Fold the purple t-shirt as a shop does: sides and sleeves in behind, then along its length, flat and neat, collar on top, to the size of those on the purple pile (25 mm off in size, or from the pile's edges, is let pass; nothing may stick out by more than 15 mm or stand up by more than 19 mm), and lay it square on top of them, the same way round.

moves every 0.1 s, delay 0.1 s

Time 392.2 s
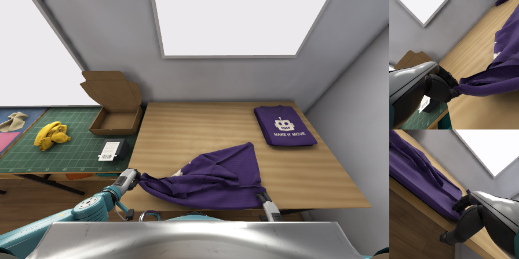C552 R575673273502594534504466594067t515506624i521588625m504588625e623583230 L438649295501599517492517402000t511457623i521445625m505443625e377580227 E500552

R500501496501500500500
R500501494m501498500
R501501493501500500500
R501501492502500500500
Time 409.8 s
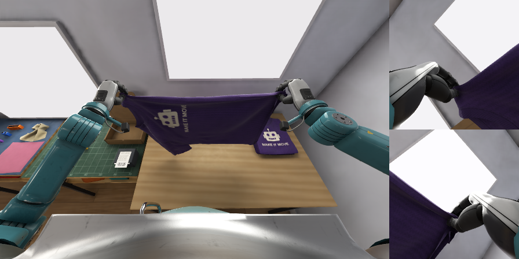C552 R583579357500566575500425566000t516541623i520556625m506555625e631563248 L434579356500566575500575434000t510456622i521446625m505442626e394598250 E500552

R500493507502500500500 L500493506
R500496504 L500496503501500500500
R500498501
L499498500
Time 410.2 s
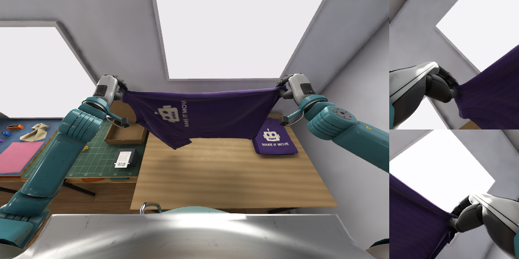C552 R583577359500565576500424565000t516541623i520556625m506555625e630565250 L434577359500564576500576436000t510456622i521446625m505442626e395597253 E500552

hold
hold
L500500500
hold
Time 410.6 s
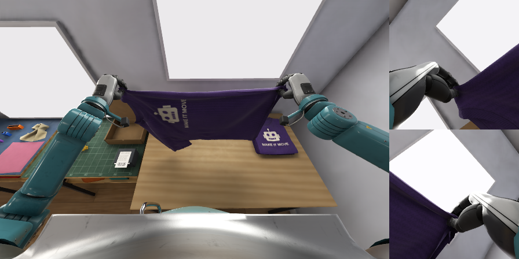C552 R583576359500565576500424565000t516541623i520556625m506555625e630565250 L433576359500564577500577436000t510456622i521446625m505442626e395597253 E500552

hold
L500500500
hold
hold
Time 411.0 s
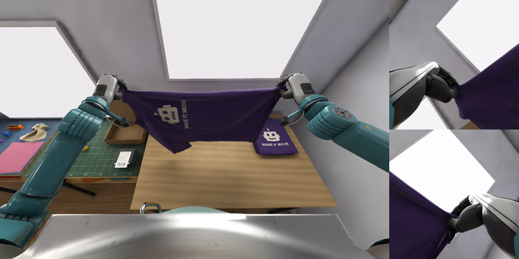C552 R583576359500565576500424565000t516541623i520556625m506555625e630565250 L433576359500564577500577436000t510456622i521446625m505442626e395597254 E500552

hold
hold
hold
hold
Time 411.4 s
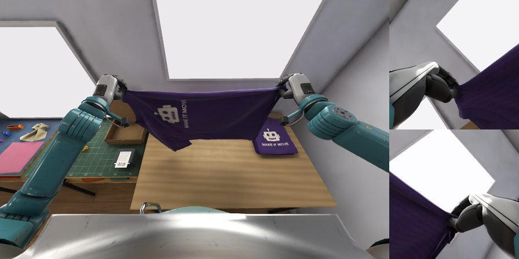C552 R583577359500565576500424565000t516541623i520556625m506555625e630565250 L433576359500564577500577436000t510456622i521446625m505442626e395597254 E500552

hold
hold
hold
hold
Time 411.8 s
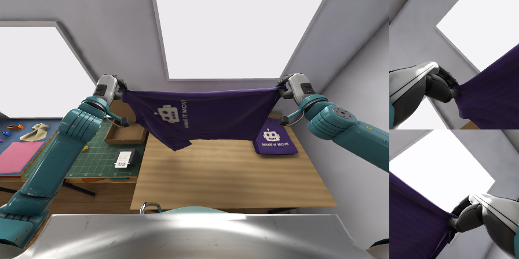C552 R583577359500565576500424565000t516541623i520556625m506555625e630565250 L433576359500564577500577436000t510456622i521446625m505442626e395597254 E500552

hold
hold
hold
hold
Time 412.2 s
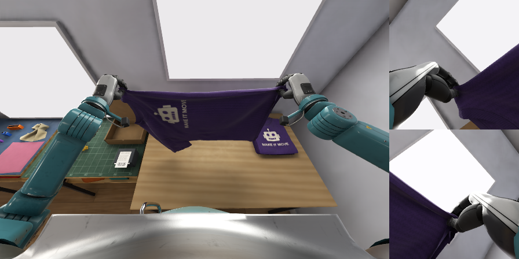C552 R583576359500565576500424565000t516541623i520556625m506555625e630565250 L433576359500564577500577436000t510456622i521446625m505442626e395597254 E500552

R500500500 L500501500
R500502500 L500502500
R500504500 L500504499
R500505499499500500500 L500505499499500500500
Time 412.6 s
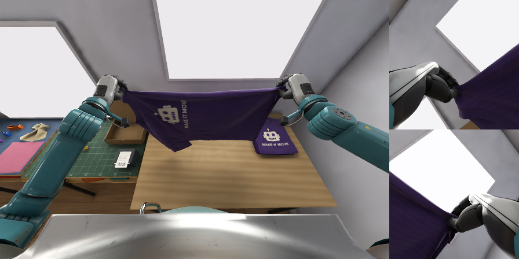C552 R583577359500565576500424565000t516541623i520556625m506555625e630565250 L433577359500564577500577436000t510456622i521446625m505442626e395597253 E500552

R500507499 L500507499
R500509498498500500500 L500509498498500500500
R500512498498500500500 L499511498
R500513497498500500500 L499513497498500500500
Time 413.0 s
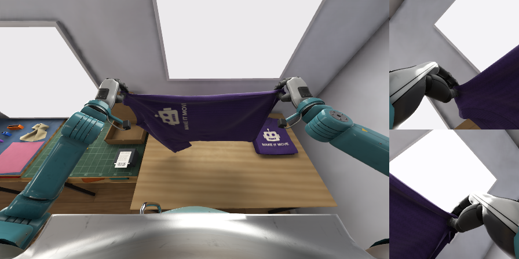C552 R583580359500566575500425566000t516541623i520556625m506555625e630566250 L434580358500566575500575434000t510456622i521446625m505442626e395598252 E500552

R500514496498500500500 L500514496497500500500e498500494
R500514495497500500500 L500515495497500500500e498500494
R500515494497500500500 L500516494497500500500e499501492
R501516493497500500500 L500516493497500500500
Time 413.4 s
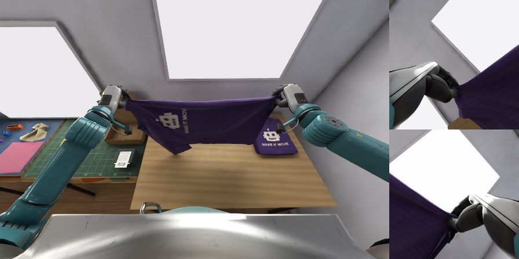C552 R583587357499569572500428569000t516541623i520556625m506555625e630567249 L433587357500569573500573431000t510456622i521446625m505442626e395598249 E500552

R501516491497500500500 L500515491497500500500
R501515489497500500500e503495495 L500515489497500500500
R500515488497500499500 L500515488497500500500
R500514487497500500500 L500515487497500500500
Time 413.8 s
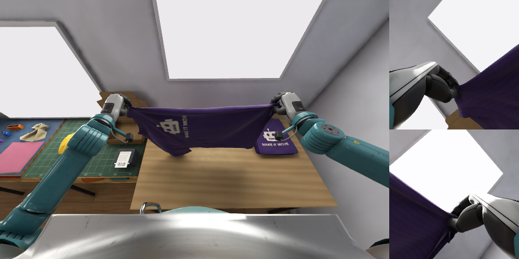C552 R583593353499572569500431572000t516541623i520556625m506555625e630566246 L434593352500572570500570428000t510456622i521446625m505442626e395599244 E500552

R500515486497500500500 L500514486497500500500
R500514485497500500500 L500514485497500500500
R500514484497500500500 L500514485497499500500
R501513484497500500500 L500514484497499500500
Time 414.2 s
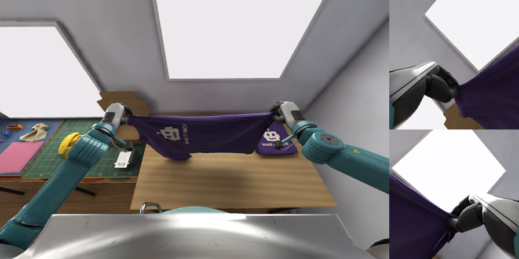C552 R583599347499575566500434575000t516541623i520556625m506555625e631565243 L433600346500575566500566425000t510456622i521446625m505442626e395600238 E500552

R501514484497500500500 L500513483497500500500
R500514483497500500500 L500513483497500500500
R500513483497500500500 L500513483497500500500
R501513483497500500500 L500514483497500500500
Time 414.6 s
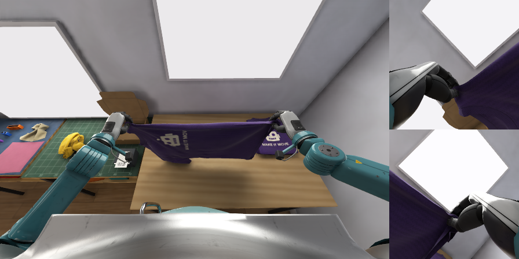C552 R583605340499578563500437578000t516542623i520556626m506556625e633562240 L433605339500577563500563423000t510456622i521446625m505442626e395600231 E500552

R501513483497500500500 L500514483497500500500
R500513484497500500500 L500513485497500500500e498495485
R500508490 L500508490
R500503497499500499500 L500503496499500500500
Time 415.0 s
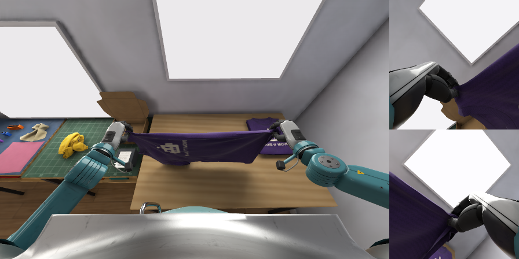C552 R583611333499580560500440580000t516542623i520556626m506556625e633560238 L433611333500580560500560420000t510456622i521446625m505442626e395599223 E500552

L500500500
hold
hold
hold
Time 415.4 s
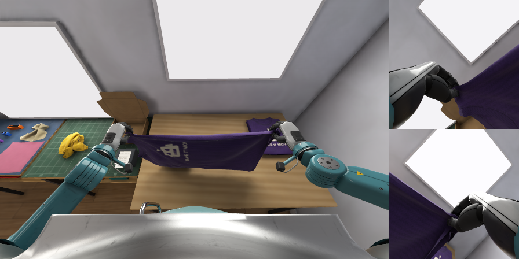C552 R583611333500580560499440580000t516542623i520556626m506556625e633560238 L434611332500580560500560420000t510456622i521446625m505442626e395598222 E500552

hold
R500506493499500500500 L500506494499500500500
R501511487497500500500 L500511487497500500500
R501514484496500500500 L500514484497500500500
